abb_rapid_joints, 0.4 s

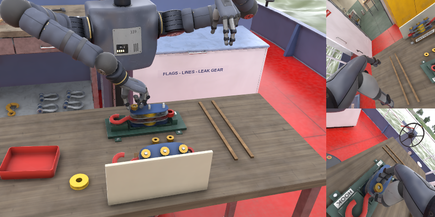R joints 127 34 -133 115 -32 35 120, 411 -57 98, -1 0 -100, -14 99 0, 30, tips 14 24 124, 24 69 125, 6 70 126, -10 40 66, -22 39 59. L joints 123 68 -74 122 96 -101 55, 406 273 331, 0 0 -100, -100 0 0, 96, tips 15 12 123, 23 -106 124, 6 -106 125, -10 -40 66, -21 -39 60. Torso joints 638. Base. Camera 1387 -341 734, -78 32 -54, 35 93 4
T_ROB_R: MoveAbsJ [126.7,34.0,-133.0,115.1,-31.6,34.9,120.1], vmax, fine, tool0;
T_ROB_R: g_MoveTo 30.3;
T_ROB_R: Set_thumb [14.4,24.4,124.1];
T_ROB_R: Set_index [23.9,69.2,125.3];
T_ROB_R: Set_middle [6.2,70.0,125.7];
T_ROB_R: Set_ring [-9.9,39.9,66.0];
T_ROB_R: Set_little [-21.6,38.8,59.4];
T_ROB_L: MoveAbsJ [123.1,68.1,-73.9,122.3,95.6,-101.4,54.6], vmax, fine, tool0;
T_ROB_L: g_MoveTo 96.0;
T_ROB_L: Set_thumb [15.1,12.3,123.0];
T_ROB_L: Set_index [23.2,-105.6,124.3];
T_ROB_L: Set_middle [6.1,-106.2,125.3];
T_ROB_L: Set_ring [-9.8,-40.3,66.4];
T_ROB_L: Set_little [-21.5,-38.5,59.8];
Set_torso [638.2];
Set_base [0.0,0.0,0.0];

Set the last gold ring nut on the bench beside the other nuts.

T_ROB_R: MoveAbsJ [126.5,34.0,-132.9,115.0,-31.7,35.0,119.9], vmax, fine, tool0;
T_ROB_R: g_MoveTo 20.9;
T_ROB_R: Set_thumb [15.4,27.9,124.1];
T_ROB_R: Set_index [23.9,62.7,125.4];
T_ROB_R: Set_middle [6.2,64.0,124.7];
T_ROB_R: Set_ring [-9.9,39.9,65.6];
T_ROB_R: Set_little [-21.4,38.8,59.4];
T_ROB_L: Set_thumb [15.0,12.0,123.1];
T_ROB_L: Set_index [23.1,-105.7,124.2];
T_ROB_L: Set_middle [6.2,-106.2,125.3];
T_ROB_L: Set_ring [-9.8,-40.5,66.4];
T_ROB_L: Set_little [-21.3,-38.5,59.7];
